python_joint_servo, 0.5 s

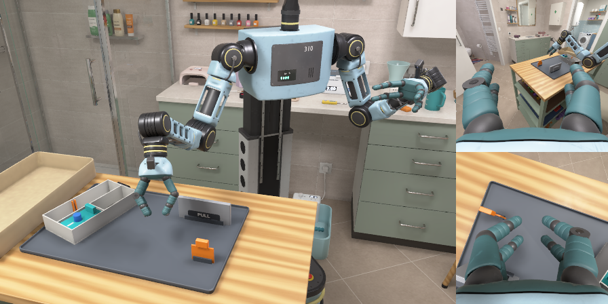R joints 10 24 41 99 25 -92 72, 457 -576 130, 52 -16 -84, -29 -96 0, 30, tips 19 -23 131, 19 23 131, -19 23 131, -19 -23 131. L joints 3 16 23 125 -79 88 -137, 415 171 321, 32 -95 -7, -95 -32 0, 112, tips 19 66 131, 19 -66 131, -19 -66 131, -19 66 131. Torso joints 780. Base. Camera 1293 -687 687, -85 31 -43, 35 94 -1
right.servo_j([0.181, 0.428, 0.720, 1.730, 0.431, -1.601, 1.252])
right.gripper.move(0.030)
right.move_thumb(0.019, -0.023, 0.131)
right.move_index(0.019, 0.023, 0.131)
right.move_middle(-0.019, 0.023, 0.131)
right.move_ring(-0.019, -0.023, 0.131)
left.servo_j([0.054, 0.273, 0.404, 2.188, -1.384, 1.537, -2.384])
left.gripper.move(0.112)
left.move_thumb(0.019, 0.066, 0.131)
left.move_index(0.019, -0.066, 0.131)
left.move_middle(-0.019, -0.066, 0.131)
left.move_ring(-0.019, 0.066, 0.131)
torso.move(0.780)
base.move(0.000, 0.000, 0.000)

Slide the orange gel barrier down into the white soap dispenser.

right.servo_j([0.421, 0.604, 0.465, 1.317, 0.842, -1.696, 0.543])
right.move_index(0.019, 0.024, 0.131)
right.move_ring(-0.019, -0.024, 0.131)
